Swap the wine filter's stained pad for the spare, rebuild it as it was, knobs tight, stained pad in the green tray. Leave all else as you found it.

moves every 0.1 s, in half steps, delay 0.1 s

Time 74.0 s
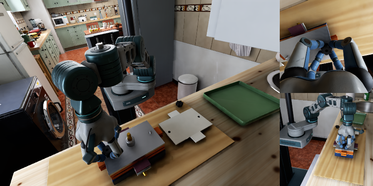C536 R466598309500600501413500549028t500477657i524500657m500525657r476500657e491541374

R497498500500382500500
R497496500500382500500
R498498499500384497500e485466509
R498498499500392497500
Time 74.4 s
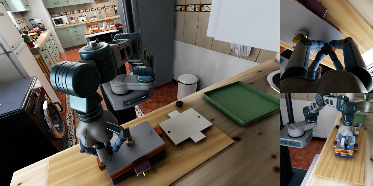C536 R466598309499600500406500465028t500477657i524500657m500525657r476500657e489538377

R498498499500430500500
hold
hold
hold
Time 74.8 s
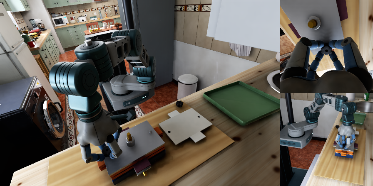C536 R466598310500600500437500423028t500477657i524500657m500524657r476500657e488536378

R498498499500452500500
R498498499500404500500
R498498499500384500500e496500499
R498498499500382500500
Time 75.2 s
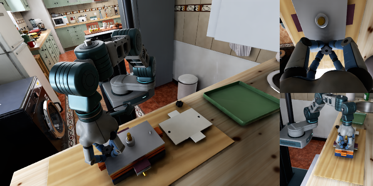C536 R466598310500600500466500406028t500477657i524500657m500524657r476500657e488535378

R500498497500382500500
R500498497500382500500e495502496
R500498497500382500500
R501498498500382500500
